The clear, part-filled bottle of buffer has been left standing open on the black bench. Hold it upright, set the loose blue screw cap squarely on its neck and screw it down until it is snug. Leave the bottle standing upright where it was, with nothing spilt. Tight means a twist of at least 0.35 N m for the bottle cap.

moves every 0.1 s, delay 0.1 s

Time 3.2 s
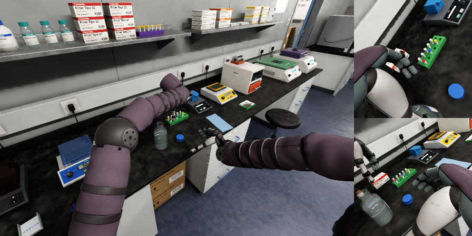C535 R523631393423550539543495590114t515476637i521609641m504609641r487610636l472611618e578545284 L494624440500600499513499401079t515505640i524411641m506411641r491468570l478468563e463565326

R522523498504516512500 L517564511501496500500
R519518497503513509500 L514564509501496500500
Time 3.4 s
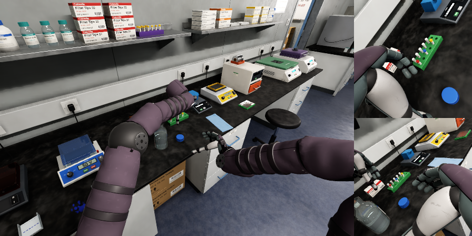C535 R527636394424541550554498584114t515476637i521609641m504609641r487610636l472611618e579548288 L499636444500600500516500401079t515505640i524411641m506411641r491468570l478468563e469574331

R514512497502510506500 L512560507500496500500
R507507498501507504500 L510549505500496499500
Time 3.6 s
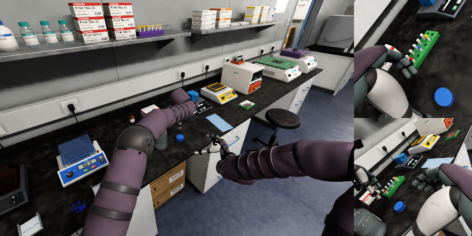C535 R531638394426536557560499580114t515476637i521609641m504609641r487610636l472611618e580550290 L502647445500600500519500402079t515505640i524411641m506411641r491468570l478468563e472579333

R503503499 L507535504e507524509
L503521502
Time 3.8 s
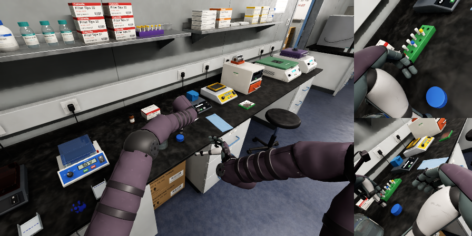C535 R532640394427534560564500577114t515476637i521609641m504609641r487610636l472611618e580551291 L503655446500600499521499402079t515505640i524411641m506411641r491468570l478468563e474583334

hold
hold
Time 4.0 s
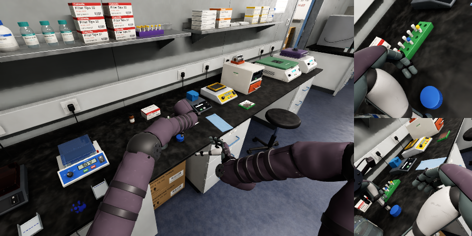C535 R532640394428534560564500577114t515476637i521609641m504609641r487610636l472611618e580551291 L504659447500600499522499402079t515505640i524411641m506411641r491468570l478468563e474585335

hold
hold
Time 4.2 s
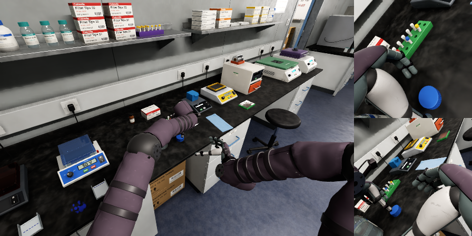C535 R533640394428534560564500577114t515476637i521609641m504609641r487610636l472611618e580551291 L504659447500600500522500402079t515505640i524411641m506411641r491468570l478468563e474585335

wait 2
L499498498
R499498498
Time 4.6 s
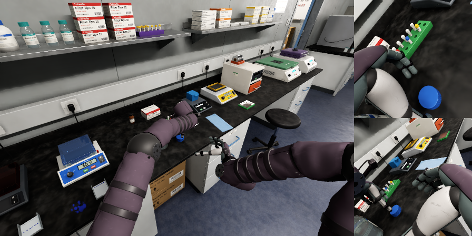C535 R533640394428534560564500577114t515476637i521609641m504609641r487610636l472611618e580551291 L504659447500600500522500402079t515505640i524411641m506411641r491468570l478468563e474585335

L499498498
hold
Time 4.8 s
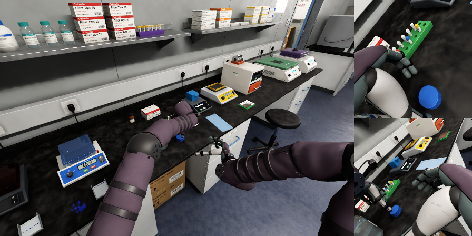C535 R533640394428534560564500577114t515476637i521609641m504609641r487610636l472611618e580551291 L504659447500600500521500402079t515505640i524411641m506411641r491468570l478468563e474584335

hold
Lt500501500i500501500m500501500
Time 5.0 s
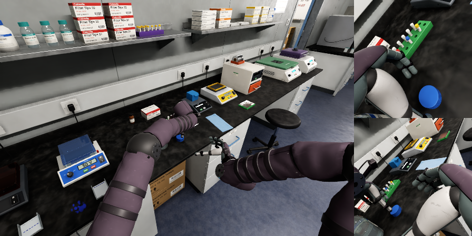C535 R532640394428534560564500577114t515476637i521609641m504609641r487610636l472611618e580550291 L504659447500600500521500402079t515505640i524411641m506411641r491468570l478468563e474584335

L499503499t500497500i500505500m500505500
L499509499
L499517500501500501500i500505500m500505500
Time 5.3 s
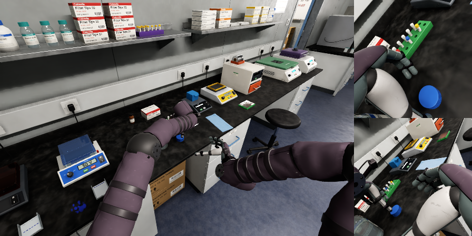C535 R532640394428534560564500577114t515476637i521609641m504609641r487610636l472611618e580550291 L504660447500600500521500402073t515503640i524415641m506415641r491468570l478468563e474585335

L498523500t500497500i500505500m500505500
L499523500t500497500i500505500m500505500
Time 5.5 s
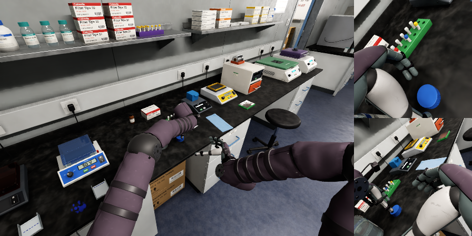C535 R532640394428534560564500577114t515476637i521609641m504609641r487610636l472611618e580550291 L504662447500600500522500402071t515502640i524417641m506417641r491468570l478468563e474585335

L499521500t500497500i500505500m500505500
L499517500t500496500i500505500m500505500
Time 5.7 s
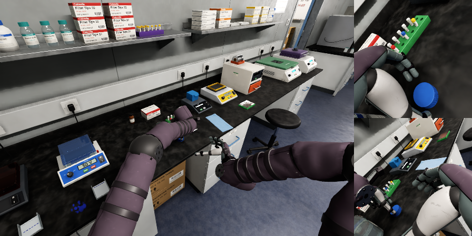C535 R532640394428534560564500577114t515476637i521609641m504609641r487610636l472611618e580550291 L504667447500600500522500402064t515500640i524421641m506421641r491468570l478468563e475587336

L499515499t500496500i500505500m500505500
L499512499t500496500i500505500m500505500
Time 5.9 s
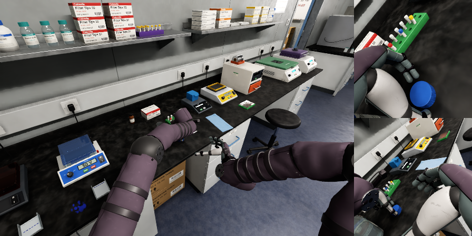C535 R532640394428534560564500577114t515476637i521609641m504609641r487610636l472611618e580550291 L504670447499600500521500402058t515497640i524424641m506424641r491468570l478468563e475589336

L499508499t500496500i500505500m500505500
L500505499t500496500i500505500m500505500
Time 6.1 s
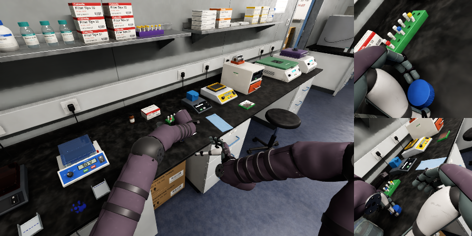C535 R532640394428534560564500577114t515476637i521609641m504609641r487610636l472611618e580550291 L503672447499600500521501402052t515495640i524428641m506428641r491468570l478468563e476590337

Lt500496500i500505500m500505500
Lt500495500i500505500m500505500
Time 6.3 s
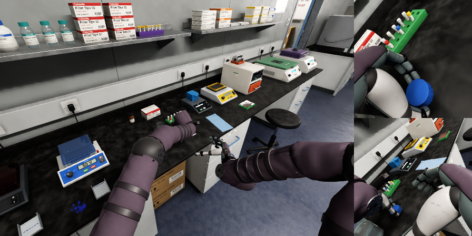C535 R532640394428534560564500577114t515476637i521609641m504609641r487610636l472611618e580550291 L503673448499600501522501402046t515492640i524431641m506431641r491468570l478468563e476590337

Lt500495500i500505500m500505500
Lt500495499i500502499m500502499
